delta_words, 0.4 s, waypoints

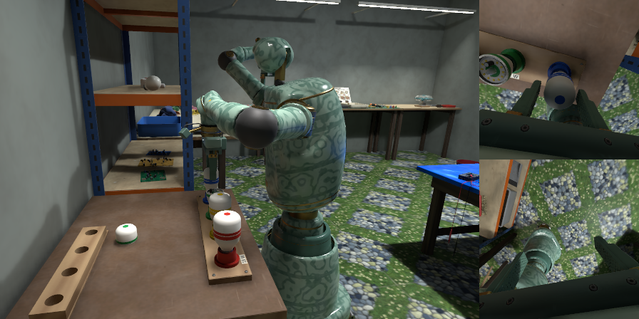R 164 74 1679, 0 100 -1, 65 1 76, 110. L -84 297 900, -1 100 0, -23 0 97, 58. Base. Camera 411, 0 27 96, 100 -2 0

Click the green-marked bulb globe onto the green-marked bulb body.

R right 0 L left 2 up 30 near 1 tipaway 0 B500500500
